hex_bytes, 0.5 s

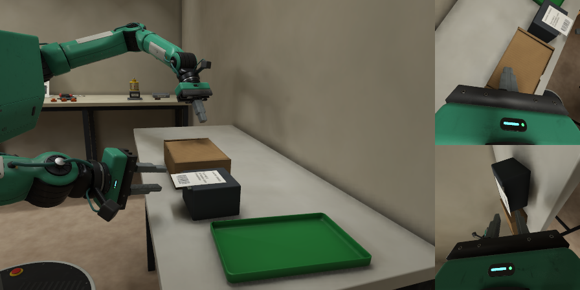R -122 245 586, 70 24 67, -25 96 -9, 33. L -42 176 927, 34 81 -48, -80 -1 -60, 0. Base. Camera 1156, 1 27 96, 100 -3 0

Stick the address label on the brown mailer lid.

7F67E99D9800800800B30800800800800800800FFF800800800
